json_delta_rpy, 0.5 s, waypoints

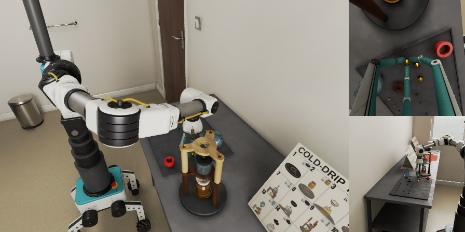R 505 -356 808, 0 0 -100, -61 79 0, 14, tips 0 -13 198, 11 6 199, -12 7 200. Base. Camera 230 -982 1497, 25 78 -57, 94 -34 -5

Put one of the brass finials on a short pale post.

{"arm": {"position": {"x": -0.9, "y": -13.5, "z": 203.9}, "rotation": {"roll": 0.1, "pitch": 0.1, "yaw": -9.6}, "grip": 0.00, "thumb": {"thumb_x": 0.0, "thumb_y": 9.4, "thumb_z": -3.3}, "index": {"index_x": -13.7, "index_y": -6.4, "index_z": -5.0}, "middle": {"middle_x": 14.7, "middle_y": -8.9, "middle_z": -5.8}}}
